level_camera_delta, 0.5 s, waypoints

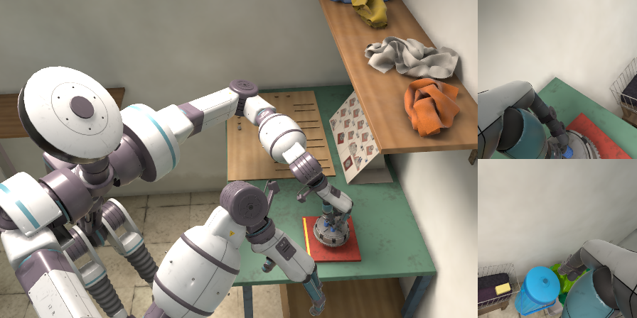R 83 893 507, 0 100 0, 75 0 -66, 119, tips 21 -14 152, 30 130 154, 6 130 155. L 283 1220 930, 0 100 0, -97 0 25, 0, tips 13 -50 153, 34 -66 155, 9 -55 87. Base. Camera 1351, -3 69 72, 100 4 0

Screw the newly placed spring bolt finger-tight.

R500500500t500500500 L500501500500500500503t507510500i492490500m500500499 B500500500
